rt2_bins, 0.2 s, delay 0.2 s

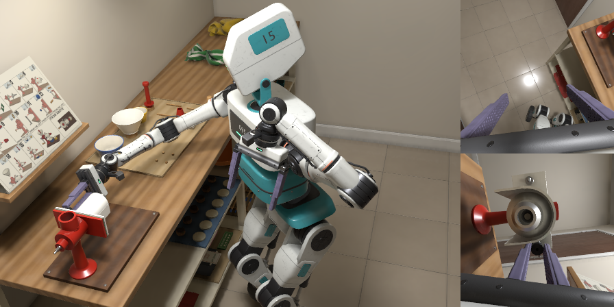R 761 -61 175, 71 71 0, 18 -19 97, 27. L 297 344 323, 30 0 -96, 48 -86 15, 128. Base. Camera 809 1389 1264, -33 -76 -56, -89 44 -7

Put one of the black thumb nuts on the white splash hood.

0 130 130 128 128 128 128 255 128 128 128 128 128 128 0 128 128 128
